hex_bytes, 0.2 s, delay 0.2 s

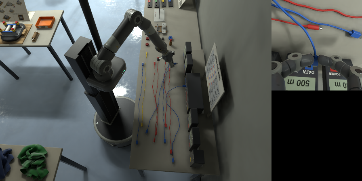R 233 1428 1133, 44 90 3, -5 -1 100, 7, tips 0 -18 159, 30 126 156, 0 12 161, -30 124 157. Base. Camera 1507, -7 86 51, 100 8 0

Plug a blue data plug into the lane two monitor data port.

7DE7E88B881D7FD843FFF800800800800800800800800800800800800800800800
